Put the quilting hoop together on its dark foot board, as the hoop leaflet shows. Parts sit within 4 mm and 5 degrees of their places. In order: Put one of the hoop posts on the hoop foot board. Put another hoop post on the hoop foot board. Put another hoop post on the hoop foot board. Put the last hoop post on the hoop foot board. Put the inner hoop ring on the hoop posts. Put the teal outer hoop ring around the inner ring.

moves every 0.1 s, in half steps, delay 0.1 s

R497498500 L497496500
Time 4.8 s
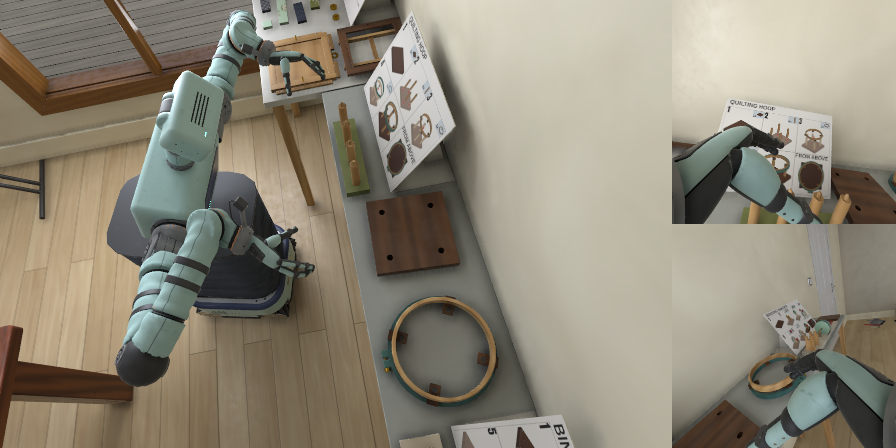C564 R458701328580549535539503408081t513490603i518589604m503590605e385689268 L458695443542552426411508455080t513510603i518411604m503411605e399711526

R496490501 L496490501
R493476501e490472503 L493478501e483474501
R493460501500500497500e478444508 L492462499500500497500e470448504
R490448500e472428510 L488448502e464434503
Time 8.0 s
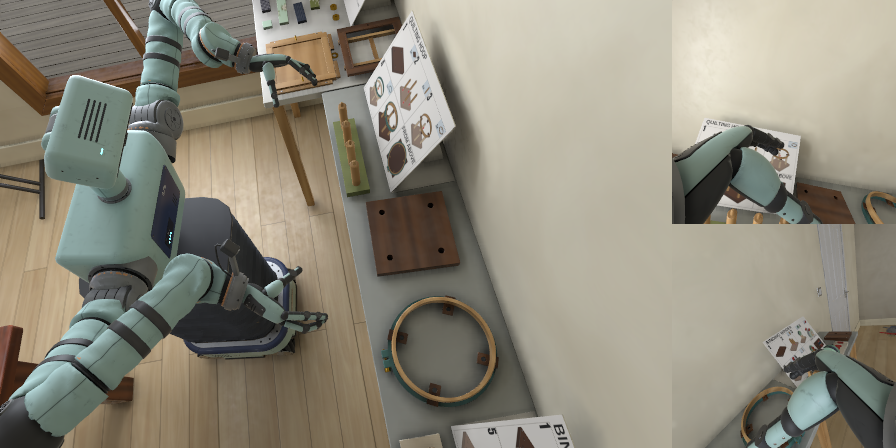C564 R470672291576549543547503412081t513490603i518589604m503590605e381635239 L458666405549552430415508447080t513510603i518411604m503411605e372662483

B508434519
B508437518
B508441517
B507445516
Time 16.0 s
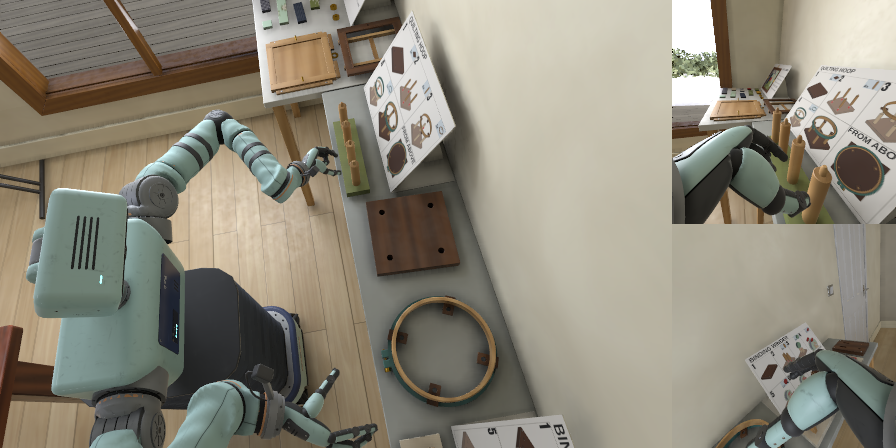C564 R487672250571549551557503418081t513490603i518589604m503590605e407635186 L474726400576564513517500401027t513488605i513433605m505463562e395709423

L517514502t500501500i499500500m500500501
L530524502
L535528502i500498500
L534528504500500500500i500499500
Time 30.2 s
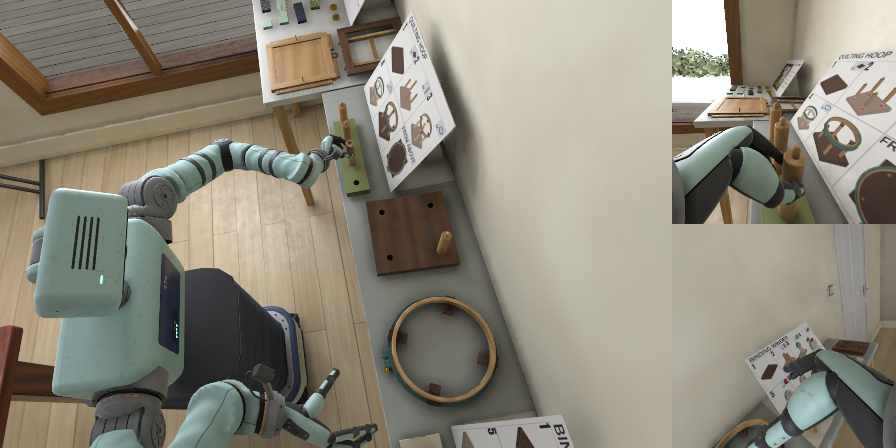C564 R487672250571549551557503418081t513490603i518589604m503590605e407635186 L483736418573565522529500404011t513478604i513445605m505463561e393728414

Lt501487497i502513496m500500497
hold
Lm500500497
L497494500
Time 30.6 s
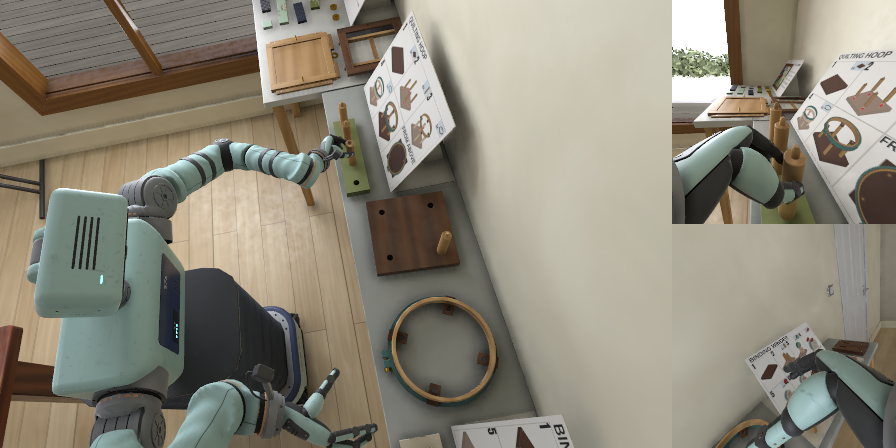C564 R487672250571549551557503418081t513490603i518589604m503590605e407635186 L483736418573565522529500404010t513477604i514446605m506463558e393728414

L497478500i501513496m500500497
L500460497
L510446487502506499500
L524442473500512500500m500499498
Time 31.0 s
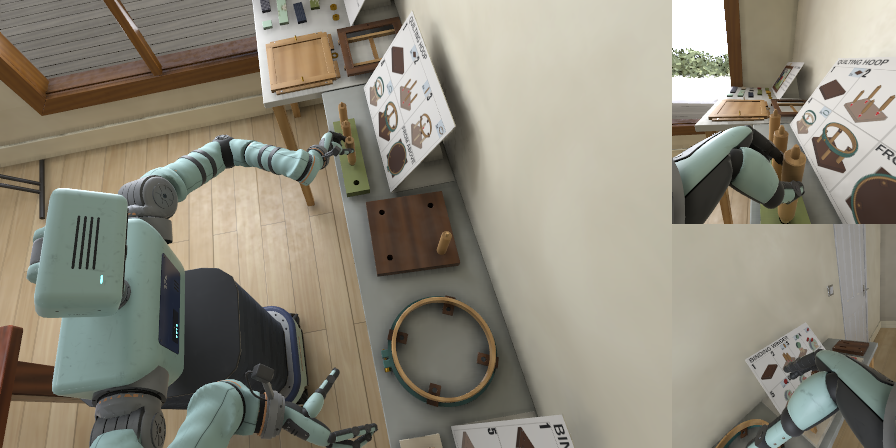C564 R487672250571549551557503418081t513490603i518589604m503590605e407635186 L484730418573564522529500404010t513477604i513446605m506463555e394726415

L545460451500514500500
L562482430499514498500
L568494422499514498500
L570496421500514500500
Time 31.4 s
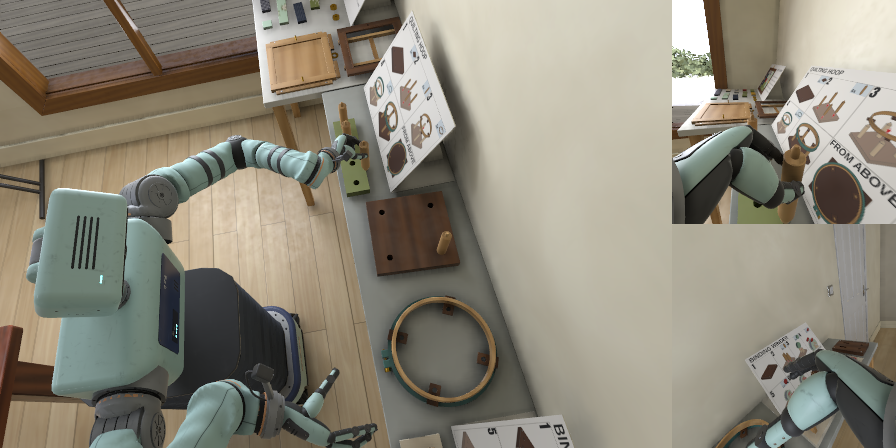C564 R487672250571549551557503418081t513490603i518589604m503590605e407635186 L495724406575564514519499402011t513477604i513446605m506462553e405723412

L572496424500514500500e563502444
L574498430499516498500e559502440
L581500438500516497500e554502433
L586502444500516497500
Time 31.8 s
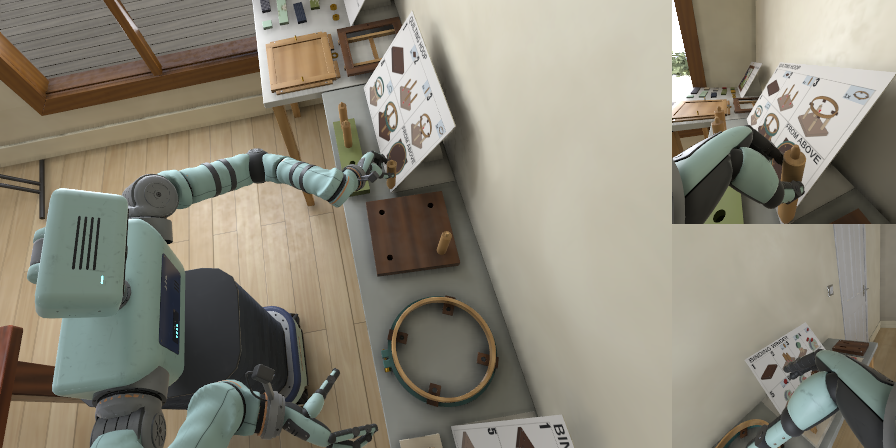C564 R487672250571549551557503418081t513490603i518589604m503590605e406635186 L513724390576565506508500400011t513477604i513446605m506462553e420723400

L590502453499516498500
L591506466499516498500
L575506478499514498500
L552504489499510498500
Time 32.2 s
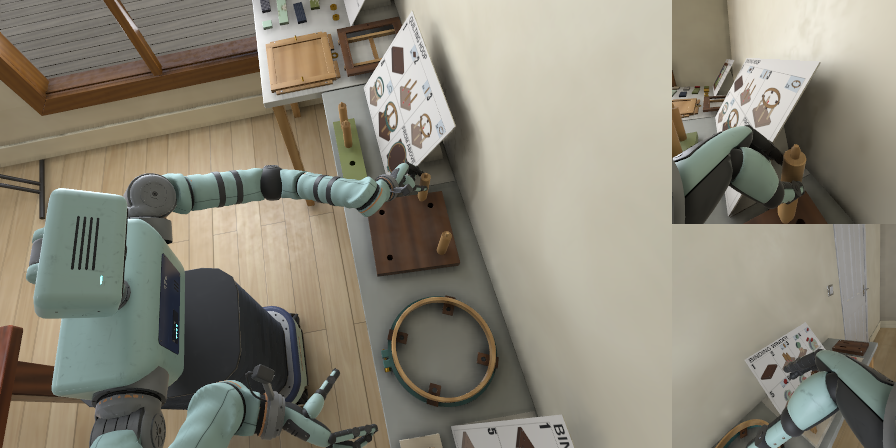C564 R487672250571549551557503418081t513490603i518589604m503590605e406634186 L534726381576565497497499400011t513477604i513446605m506462553e432721384

L526502497
L504502502
hold
hold
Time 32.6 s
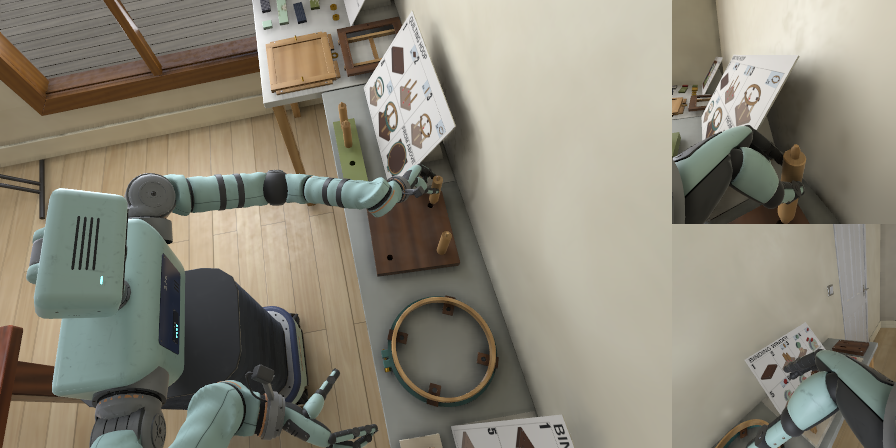C564 R487672250571549551557503418081t513490603i518589604m503590605e406635185 L539727380576564495494499400011t513477604i513446605m506462553e435719379

hold
L498498501
hold
L494500499
L489508499
L490512500
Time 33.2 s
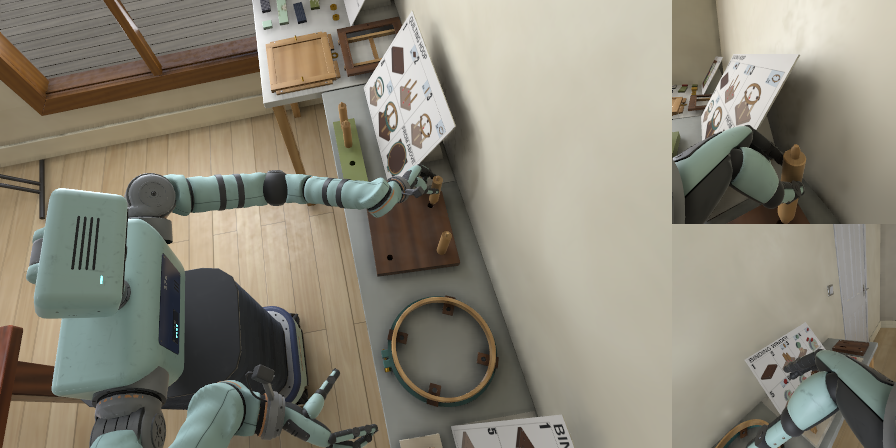C564 R487672250571549551557503418081t513490603i518589604m503590605e406635185 L539727380576564495494499400011t513477604i513446605m506462553e435720379

L494512499
L497512500
L497510503
L497508503
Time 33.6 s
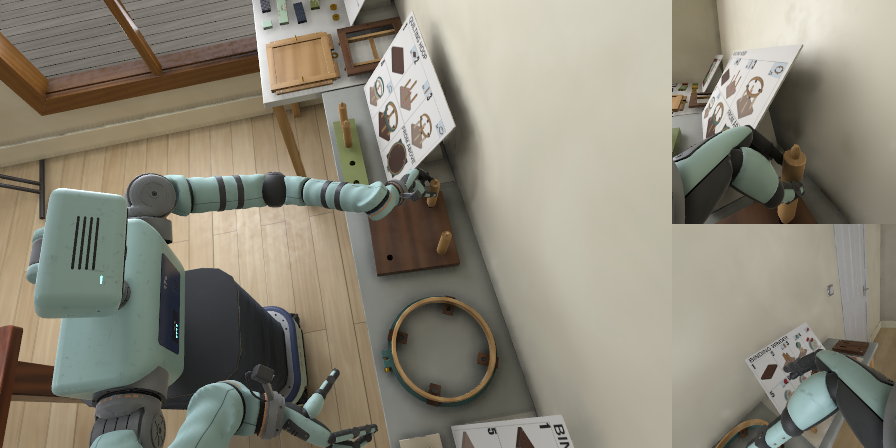C564 R487672250571549551557503418081t513490603i518589604m503590605e406635185 L538731379576564495494499400011t513477604i513446605m506462553e434722379

L497506500
L497502500
L497500500
hold
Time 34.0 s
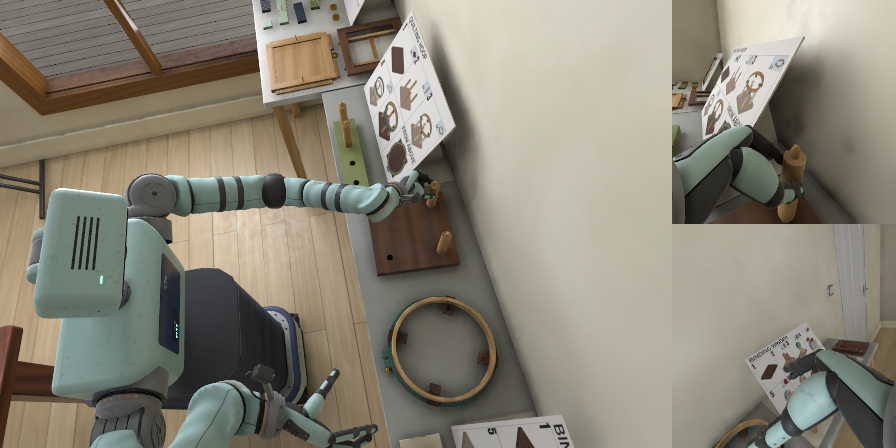C564 R487672250571549551557503418081t513490603i518589604m503590605e406635186 L538733379577564495494499400011t513477604i513446605m506462553e433723379

hold
hold
L497500500
L497504500503502500500
L497506500
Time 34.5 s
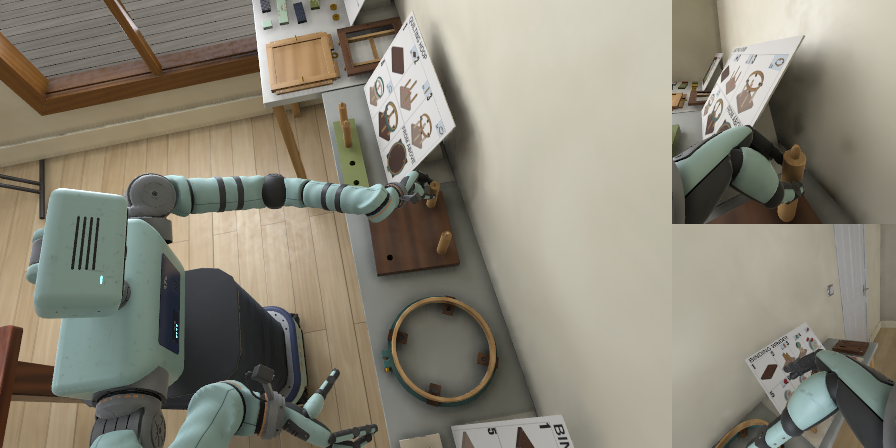C564 R487672250571549551557503418081t513490603i518589604m503590605e406635186 L538734379577564495494499400011t513477604i513446605m506462553e433723379

L497504500
L497502500
L497502500t501491498i502510497
Lt500497499i500503499
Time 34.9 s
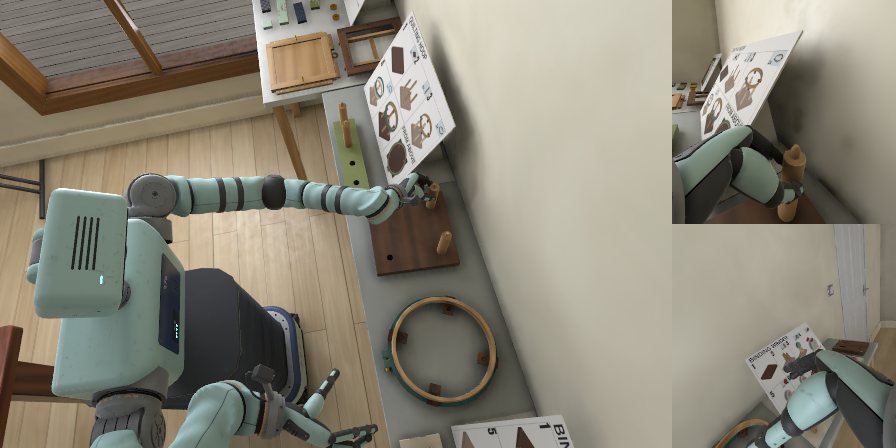C564 R487672250571549551557503418081t513490603i518589604m503590605e406635186 L538735379576564495493501400011t513477604i513446605m506462553e433724379

Lt500501500i500499500
Lt500501500i500499500
Lt500502500i500498500
Lt500502500i500498500
Lt500506500i500494500m500500501
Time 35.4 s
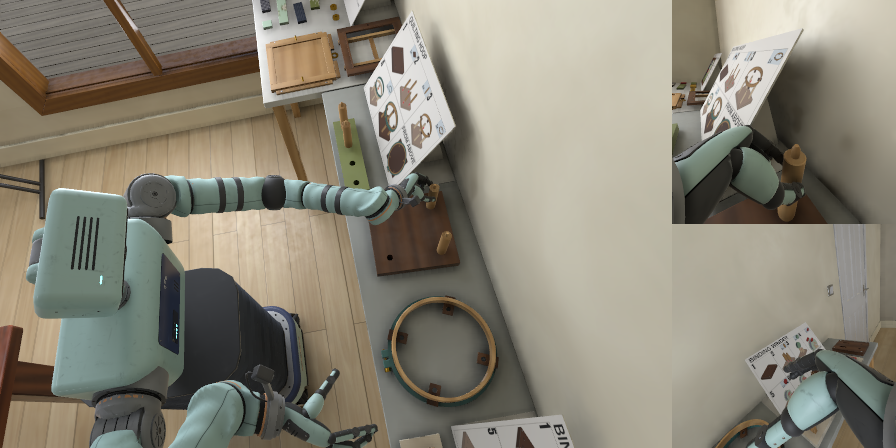C564 R487672250571549551557503418081t513490603i518589604m503590605e406635186 L538736379576564495493500400014t513479604i513444605m506462553e433724378

Lt500508500i500491500m500501505
Lm500502506
Lm500501506
Lm500500505
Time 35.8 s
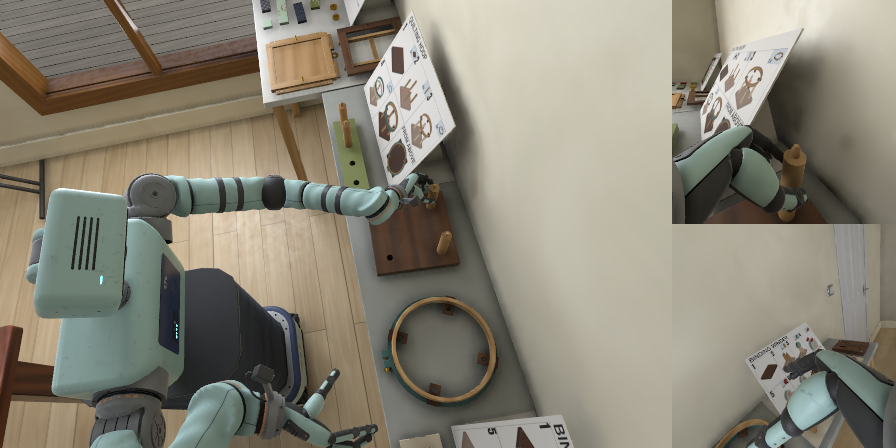C564 R487672250571549551557503418081t513490603i518589604m503590605e406635186 L538736379576564495493500400024t513486604i513436605m506463557e433724378

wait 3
Lm500500501
hold
hold
L497496503
hold
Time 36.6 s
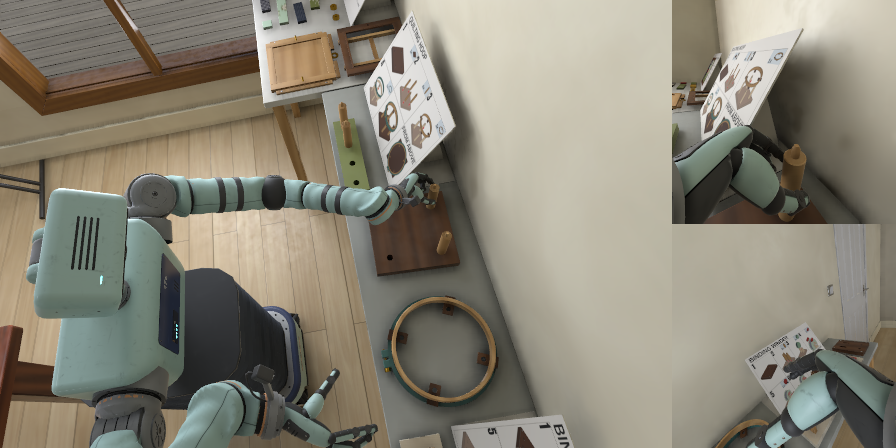C564 R487672250571549551557503418081t513490603i518589604m503590605e406635186 L538736379576564495493500400026t513488604i513434605m506463562e433724378

hold
hold
L480482503501498502500
L458466505501496502500e488502533
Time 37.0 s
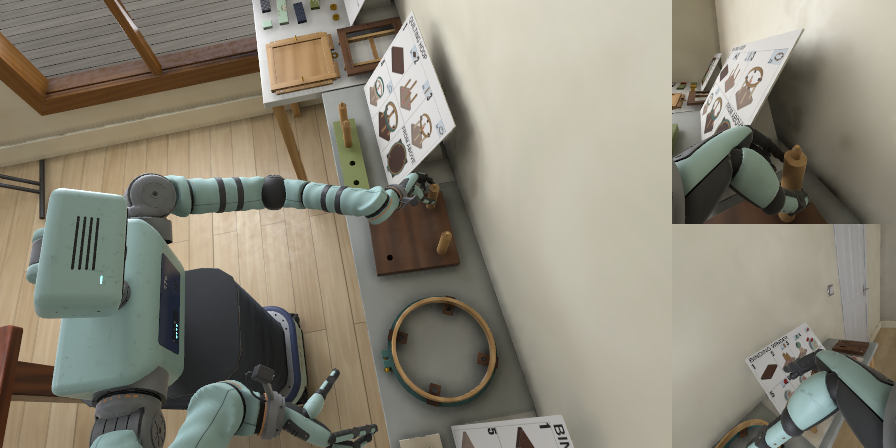C564 R487672250571549551557503418081t513490603i518589604m503590605e406635186 L537735379576565495493501400026t513488604i513434605m506463562e433724379

L433462513500492500500e476504550
L414466523500486500500
L403476532500484500500
L399488537498484501500
